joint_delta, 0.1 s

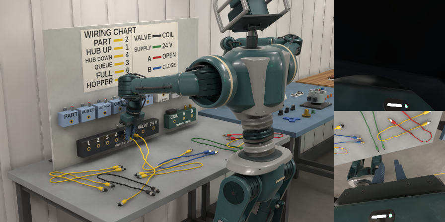R joints 122 74 -113 125 -67 102 -129, 297 -308 278, -26 0 -97, 0 -100 0, 28. L joints 83 19 -105 70 -103 63 -122, 587 105 77, 24 1 -97, 3 -100 0, 13. Torso joints 492. Base. Camera -876 1416 723, 66 -70 -26, -73 -68 -1

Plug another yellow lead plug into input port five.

R499498500497500500499500 L498493502478498493488488 B500500500
